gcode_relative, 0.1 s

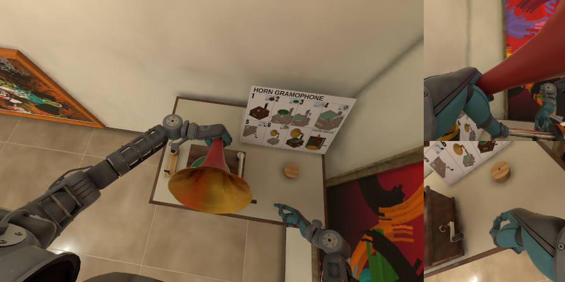R 317 -209 78, -34 80 -50, 74 -10 -66, 0, tips 32 78 94, 29 110 122, 5 40 64, -10 38 58. L 450 57 259, -16 -83 -54, -56 52 -64, 23, tips 14 2 124, 19 -35 72, 6 -36 69, -9 -35 63. Base. Head 24 69. Camera 211 23 939, 33 15 -93, 41 -91 0

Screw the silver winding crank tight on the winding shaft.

T2 G91 G1 X0.0 Y0.0 Z0.0 A0.0 B0.0 C0.0 S24.9
